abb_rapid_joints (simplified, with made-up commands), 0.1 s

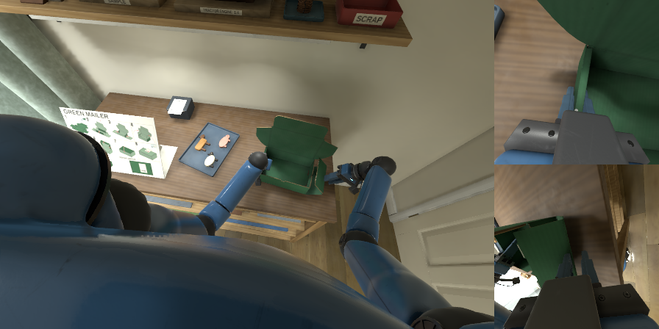R joints 13 22 72 31 -100 -10, 552 -209 63, 0 52 -85, 2 -85 -52, 20. L joints -17 5 90 -10 -67 20, 554 107 25, 49 1 -87, 2 -100 0, 13. Torso joints 765. Base. Camera 86 22 834, 47 17 -87, 33 -94 0
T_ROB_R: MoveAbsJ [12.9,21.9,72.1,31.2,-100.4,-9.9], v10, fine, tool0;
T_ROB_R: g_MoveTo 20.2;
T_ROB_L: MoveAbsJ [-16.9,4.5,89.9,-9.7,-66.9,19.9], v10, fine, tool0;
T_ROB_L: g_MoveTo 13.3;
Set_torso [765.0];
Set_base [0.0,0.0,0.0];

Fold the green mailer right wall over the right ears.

T_ROB_R: MoveAbsJ [9.4,21.5,75.2,31.0,-101.4,-5.7], v200, fine, tool0;
T_ROB_R: g_MoveTo 44.5;
T_ROB_L: MoveAbsJ [-16.8,4.9,87.3,-9.8,-64.1,20.3], v150, fine, tool0;
T_ROB_L: g_MoveTo 7.2;
Set_torso [763.9];
